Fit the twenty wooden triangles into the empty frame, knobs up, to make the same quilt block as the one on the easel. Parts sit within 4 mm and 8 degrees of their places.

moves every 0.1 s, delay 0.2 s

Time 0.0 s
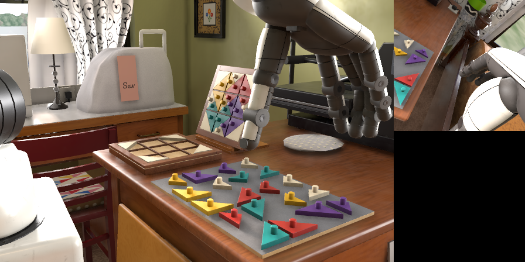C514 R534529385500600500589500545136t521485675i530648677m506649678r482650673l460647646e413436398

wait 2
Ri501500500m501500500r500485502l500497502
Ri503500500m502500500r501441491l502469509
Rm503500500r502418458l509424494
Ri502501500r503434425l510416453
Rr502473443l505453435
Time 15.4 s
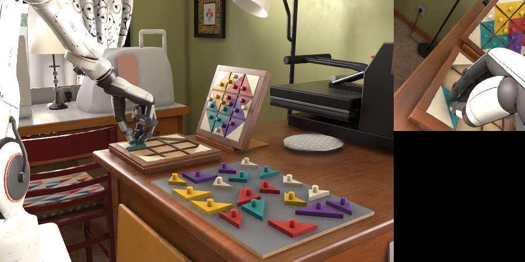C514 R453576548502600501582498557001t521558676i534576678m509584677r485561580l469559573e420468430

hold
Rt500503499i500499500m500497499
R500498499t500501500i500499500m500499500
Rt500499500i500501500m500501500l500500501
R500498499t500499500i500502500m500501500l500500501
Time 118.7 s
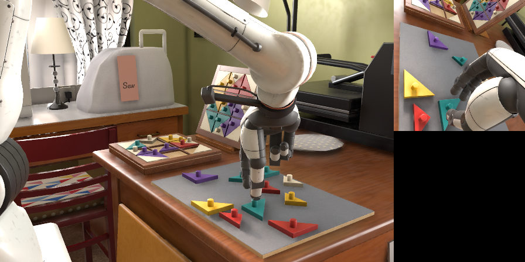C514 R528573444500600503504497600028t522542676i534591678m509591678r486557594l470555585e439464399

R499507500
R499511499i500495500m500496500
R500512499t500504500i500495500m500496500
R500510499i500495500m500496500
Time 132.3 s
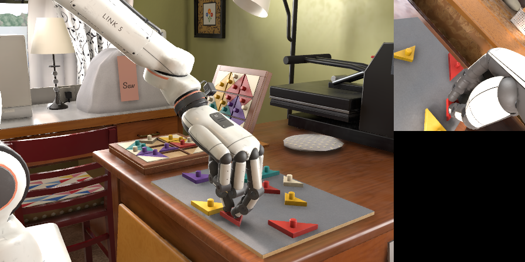C514 R517576435503600498579497439002t522554676i533576677m509578678r486557587l470557579e416461395

R495479514500489501500
R492483522500482501500r499501496l500501497
R489488529500476500500
R488493533500473500500r500501497l500501497
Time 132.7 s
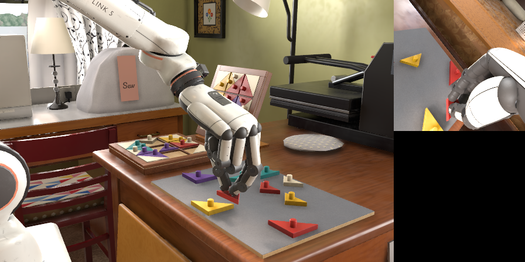C514 R515567441502600498588498452002t522554676i533576677m509578678r486558583l470558575e411462390

R488498534501472500500r500502498
R487499535501471501500
R487500535501471501500
R487500535502471500500
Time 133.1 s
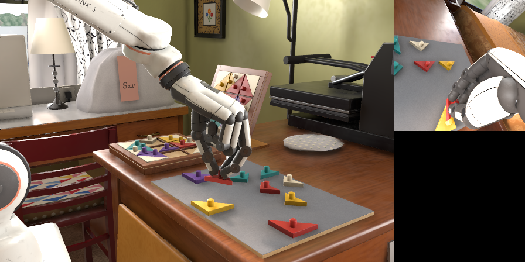C514 R509566456502600498600497493002t522554676i533576677m509578678r486560580l469559572e407463386

R487500535502472500500
R487499535502472501500
R488499535502472501500
R489499533502472501500
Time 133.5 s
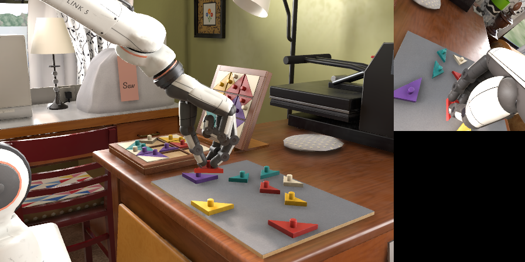C514 R503566471503600499594498535002t522554676i533576677m509578678r486560580l469559572e408463385

R490500530502475501500
R490500529502477501500
R490500527502478501500
R491499527502478501500
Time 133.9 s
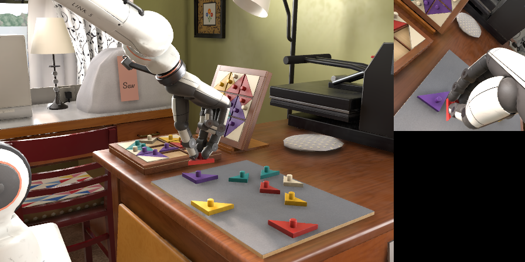C514 R499566485503600499574499568002t522554676i533576677m509578678r486560580l469559572e411462389

R491499527502479501500
R490499528502478501500
R489500529502476501500
R489500532502474501500
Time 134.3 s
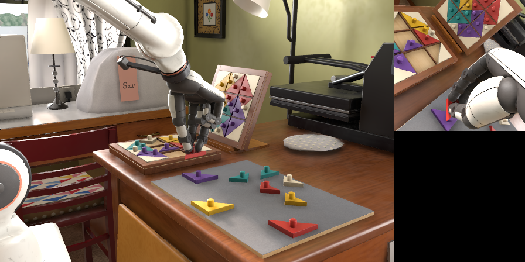C514 R495566497503600500548499588002t522554676i533576677m509578678r486560580l469559572e417461395

R488500534502473502500
R488499535502472502500t500509497i500499500r499501499
R488499535502472502500
R488499535501472501500
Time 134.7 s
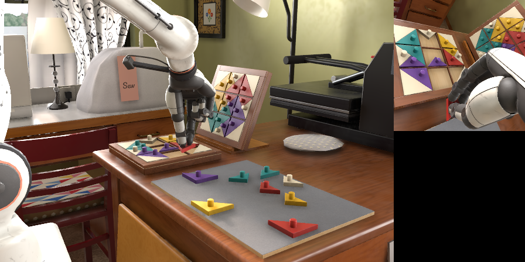C514 R489566512502600501509499600002t522554676i533576677m509578678r486561580l469559572e427462406

R488500535501472501500
R488500535501472502500
R488501535501472502500
R488503534501472501500
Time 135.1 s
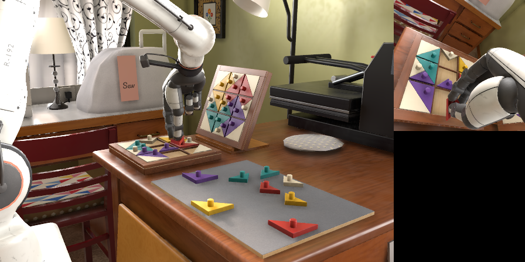C514 R484566528501600501466499594002t522554676i534576678m509578678r485561579l469559572e438467421

R488505533501473501500
R489505530501476502500
R491505524500480502500
R494505516500486501500
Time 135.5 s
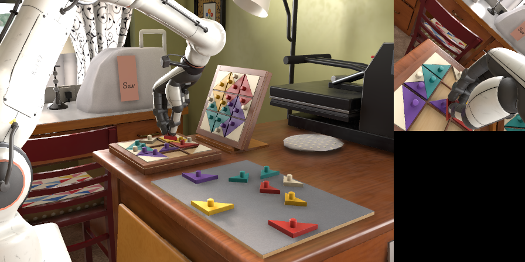C514 R479567543499600502431498573002t522555676i534576678m509578678r485561579l469559572e448478439

R496504509501492500500
R498501503501497500500
hold
R500499499
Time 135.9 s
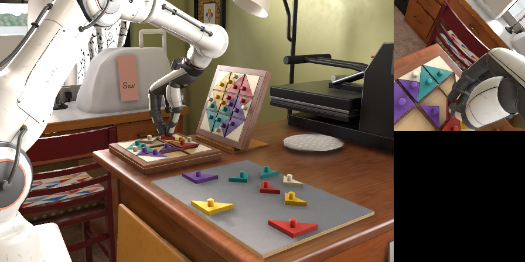C514 R477569548499600502421498562002t522555676i534576678m509578678r485561579l469559572e451484446

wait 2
R500500498501500501500
R501502497502498502500
R502503495504497502500
R502504495504498503500
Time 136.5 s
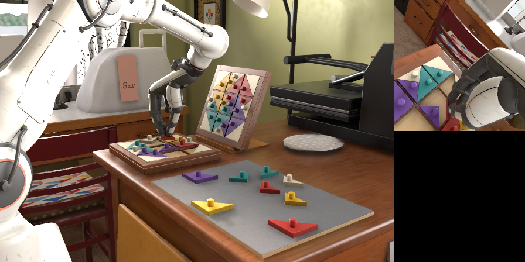C514 R477570548498600503421496562002t522555676i534576678m509578678r485561579l469559572e451484446

R502503496504498503500
R502504496504497503500t499508498m499492497
R502504495504497503500
R501504496
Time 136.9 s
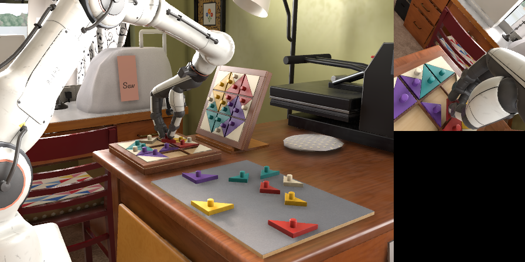C514 R478572547493599509419490558002t522554676i534576678m509578678r485561579l469559572e453485445

R500504498
R500505499t498506498i500499500m500495497
R500505499
R502502497501500500500
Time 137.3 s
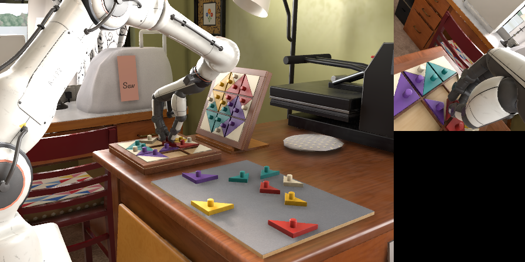C514 R478574546491599511418486556002t522554676i534576678m509577678r485561579l469559572e454485445

R504500496r500500501l500500501
R505499496
R502500498497500498500
R499501501493500496500
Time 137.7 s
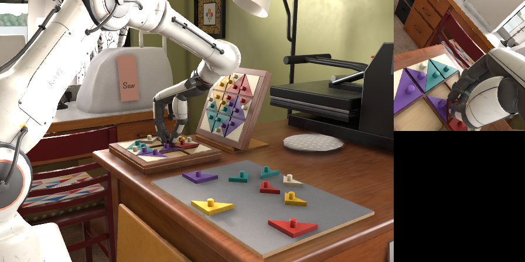C514 R479575545491599512418486556002t522554676i534576678m509578678r485561580l468559573e455486444

R497502503493500495500
R497503503495500496500
R498502501497500497500r500500499
Rt499508497
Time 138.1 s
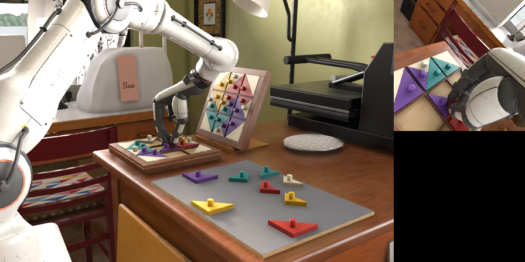C514 R479576546496600503418495557002t522554676i534576678m509578678r485561580l468559573e454487447

Ri499498499m500494498r500501499l501500499
Rm500493497
Rt499507498m499494497
Rt499503499i500499500m499497499
